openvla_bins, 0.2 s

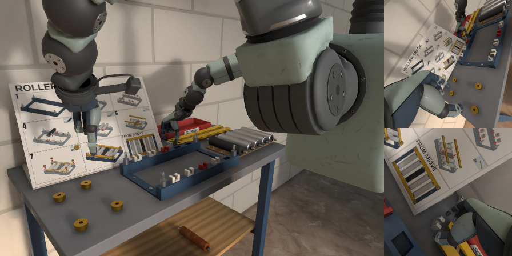R -83 40 996, -2 96 29, -80 -19 56, 29, tips 13 11 104, 13 68 105, 5 37 63, -8 34 56. L -191 30 507, -1 95 30, 33 29 -90, 29, tips 13 -11 104, 12 -67 105, 5 -37 62, -8 -34 55. Base. Camera 375, 2 -96 -29

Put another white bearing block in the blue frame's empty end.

128 134 130 128 127 128 48 128 133 128 128 122 128 128 128 128 128 128 128 128 128 128 128 128 128 90 128 128 128 128 128 128 128 128 128 128 128 128 128 128 128
